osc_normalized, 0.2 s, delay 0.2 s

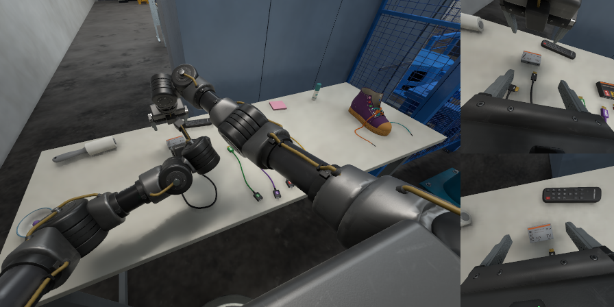R 774 -41 116, 47 2 -88, 6 -100 1, 110. L 625 -74 115, 84 6 -54, 7 -100 0, 90. Camera 124 -31 570, 64 -26 -72, -38 -93 0

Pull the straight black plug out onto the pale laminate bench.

[0.000, 0.000, 0.000, 0.000, 0.000, 0.000, -0.99, 0.000, 0.000, 0.000, 0.000, 0.000, 0.000, -0.64]
